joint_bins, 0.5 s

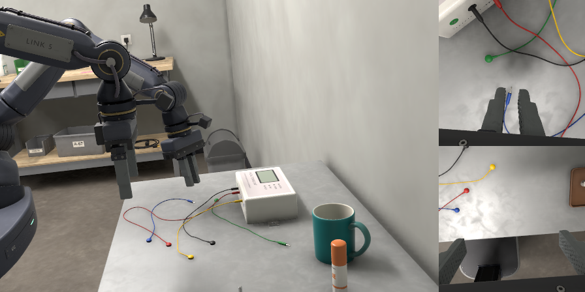R joints -19 23 -17 91 -14 69 8, 474 -226 195, 0 0 -100, 0 -100 0, 110. L joints -5 49 10 79 -30 50 -12, 586 96 66, 14 -11 -98, -65 -76 -1, 15. Torso joints 475. Camera 605 -1104 491, 5 96 -27, 99 -8 -10

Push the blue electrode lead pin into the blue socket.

128 128 128 128 128 128 128 255 144 119 138 142 127 126 93 34 128
